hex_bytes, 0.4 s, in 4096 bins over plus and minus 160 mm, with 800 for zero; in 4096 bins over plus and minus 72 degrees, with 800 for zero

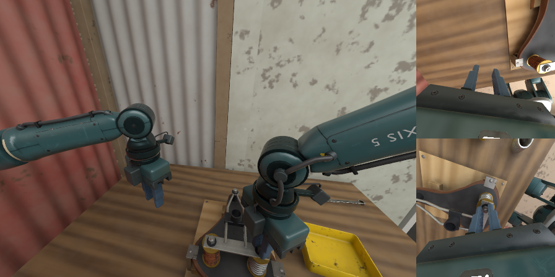R 110 324 186, 0 100 1, 35 1 -94, 13. L -140 291 283, 1 100 0, 80 -1 -60, 31. Base. Camera 465, 0 40 92, 100 0 0

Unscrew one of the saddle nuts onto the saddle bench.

8018068017FF7FD6E5FFF800800800800800800B8A800800800
